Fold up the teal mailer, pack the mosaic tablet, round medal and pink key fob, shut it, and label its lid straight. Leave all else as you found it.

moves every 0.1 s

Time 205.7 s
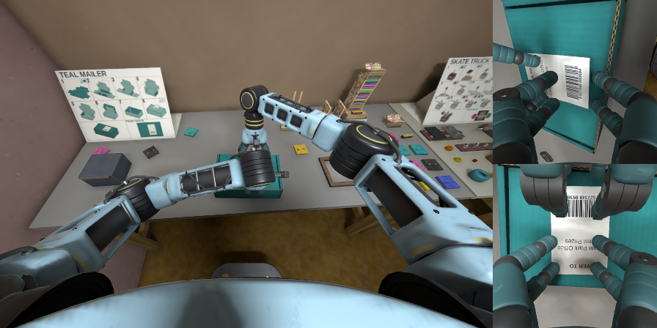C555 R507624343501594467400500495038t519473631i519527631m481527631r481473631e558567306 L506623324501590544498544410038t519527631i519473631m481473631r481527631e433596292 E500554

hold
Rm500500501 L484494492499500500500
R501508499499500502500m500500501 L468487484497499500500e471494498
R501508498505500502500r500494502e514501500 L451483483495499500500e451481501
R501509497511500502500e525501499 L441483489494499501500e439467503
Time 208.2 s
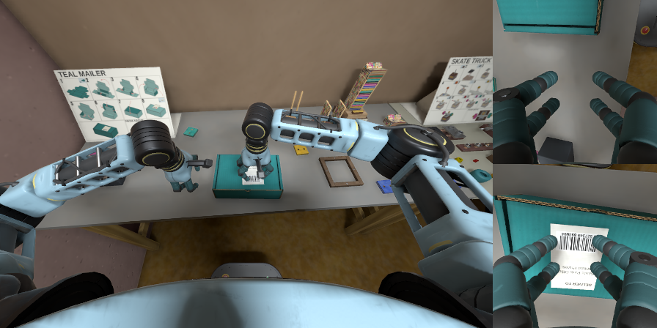C555 R508620328500600500401500484038t519473631i519527631m481527631r481473631e580565302 L456614319500597526500526403038t519527631i519473631m481473631r481527631e388576275 E500554

R548473507500477500500
R558480508500477500500
R562485509499477500500
R564487509499477499500
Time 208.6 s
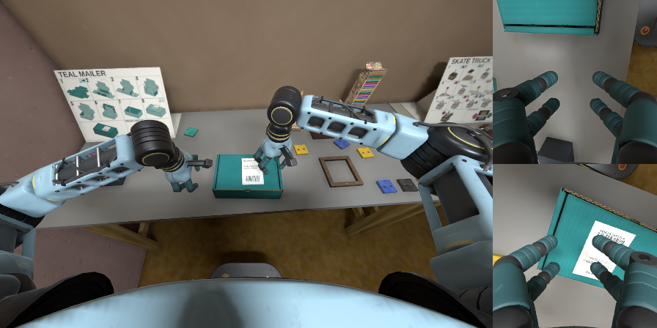C555 R523612331499600500408499461038t519473631i519527631m481527631r481473631e592561297 L456614319500597526500526403038t519527631i519473631m481473631r481527631e387576275 E500554

R564487509500477499500e540489474
R561488508500478499500
R545491506500483499500
hold
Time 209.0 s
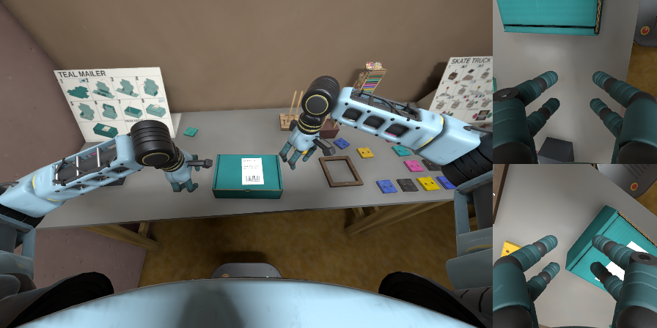C555 R542609334500600500420500440038t519473631i519527631m481527631r481473631e604558289 L456614319500597526500526403038t519527631i519473631m481473631r481527631e387576275 E500554

hold
hold
hold
hold
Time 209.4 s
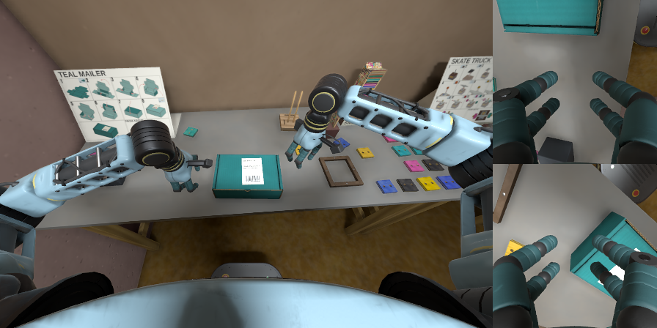C555 R545608334500600499422500437038t519473631i519527631m481527631r481473631e605558288 L456614319500597526500526403038t519527631i519473631m481473631r481527631e388576275 E500554

hold
hold
L500499498
hold
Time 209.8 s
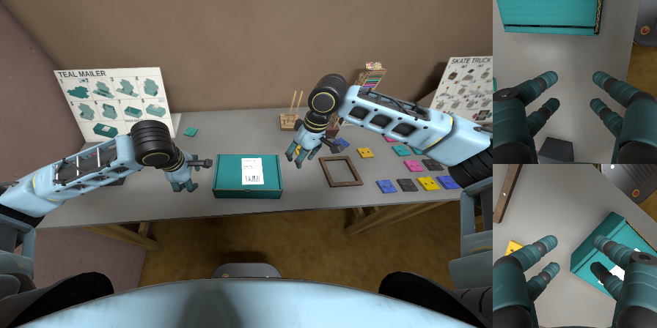C555 R545608334500600499422500437038t519473631i519527631m481527631r481473631e605558288 L456614319500597526500526403038t519527631i519473631m481473631r481527631e387576275 E500554

hold
hold
hold
hold
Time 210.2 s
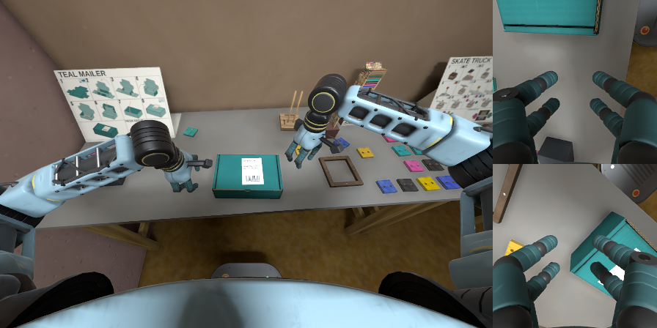C555 R545608334500600499422500437038t519473631i519527631m481527631r481473631e605558288 L456613319500597526500526403038t519527631i519473631m481473631r481527631e387576275 E500554

done
